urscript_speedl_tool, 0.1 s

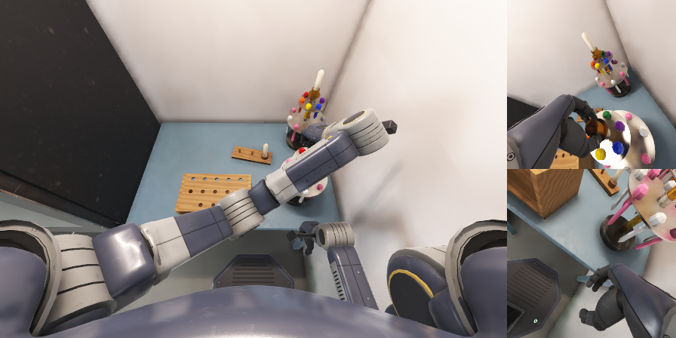R 189 723 112, -1 91 -42, 0 42 91, 41, tips 15 19 124, 24 75 126, 7 74 125, -10 40 66, -22 39 60. L 193 470 350, 0 100 0, 23 0 -97, 24, tips 15 -28 124, 24 -67 125, 6 -67 125, -10 -40 63, -21 -39 57. Base. Head 0 59. Camera 786, 0 86 52, 100 0 0

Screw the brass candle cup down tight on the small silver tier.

speedl(in_tool([0.000, 0.000, 0.000, 0.00, 0.00, 0.00]), a=5) # right
rq_move(147) # right
set_thumb([0.000, 0.000, 0.000]) # right
set_index([0.000, 0.000, 0.000]) # right
set_middle([0.000, 0.000, 0.000]) # right
set_ring([0.000, 0.000, 0.000]) # right
set_little([0.000, 0.000, 0.000]) # right
speedl(in_tool([0.002, 0.005, 0.000, -0.01, -0.01, 2.04]), a=5) # left
rq_move(231) # left
set_thumb([0.000, 0.000, 0.000]) # left
set_index([0.000, 0.000, 0.000]) # left
set_middle([0.000, 0.000, 0.000]) # left
set_ring([0.000, 0.000, 0.000]) # left
set_little([0.006, -0.005, -0.015]) # left
set_base([0.000, 0.000, 0.00])
set_head([0.00, 0.00])
